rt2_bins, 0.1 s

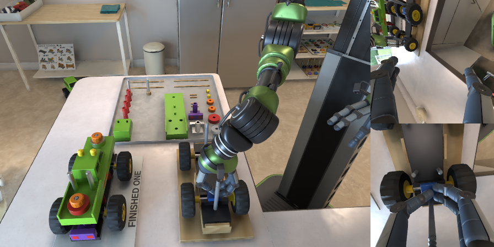R 640 11 1009, -3 3 -100, -81 59 4, 0, tips 0 -6 141, 12 9 143, -12 9 143. L 294 142 1101, 66 -24 -72, -67 25 -70, 126, tips 0 75 145, 12 -74 147, -12 -74 147. Base. Camera 965 287 1567, -49 -61 -63, -78 63 0

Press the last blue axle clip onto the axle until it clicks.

0 129 128 137 128 128 129 212 128 126 129 128 129 129 128 129 129 129 128 128 128 128 128 0 128 128 128 128 128 128 128 128 128 128 128 128
